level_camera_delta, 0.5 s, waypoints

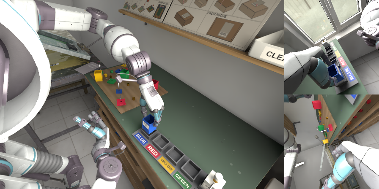R -229 488 434, -70 -50 51, 10 64 76, 119, tips 21 -14 152, 30 130 154, 6 130 155. L 49 501 441, -1 100 0, -65 0 76, 26, tips 21 -26 153, 22 -89 155, 9 -56 79. Base. Camera 1395, 2 63 78, 100 -3 0

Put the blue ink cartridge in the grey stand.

R500500500t500500500i500500500m500500500 L501508501500499499485t501484497i502516497m500500500 B500500500
